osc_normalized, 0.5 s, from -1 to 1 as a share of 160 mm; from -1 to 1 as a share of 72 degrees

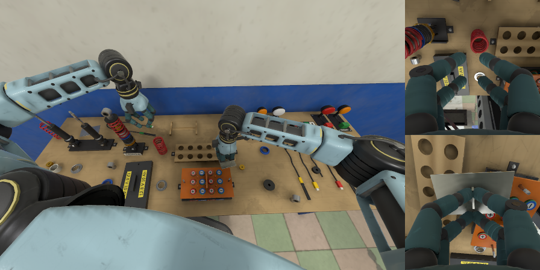R 400 26 933, 1 0 -100, -85 -52 -1, 0, tips 18 -6 130, 19 7 130, -19 5 130, -19 -5 130. L 387 358 1039, 0 0 -100, 35 -94 0, 16, tips 18 16 131, 19 -16 131, -19 -16 131, -19 16 131. Base. Camera 123 25 1447, 55 19 -81, 32 -95 0

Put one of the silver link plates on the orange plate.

[-0.559, 0.370, -0.087, 0.005, 0.000, -0.103, 1.00, 0.000, 0.000, 0.000, 0.000, 0.000, 0.000, 0.000, 0.000, 0.000, 0.000, 0.000, 0.000, 0.000, 0.000, 0.000, 0.000, 0.000, 0.000, 0.70, 0.000, 0.000, 0.000, 0.000, 0.000, 0.000, 0.000, 0.000, 0.000, 0.000, 0.000, 0.000, 0.000, 0.000, 0.000]
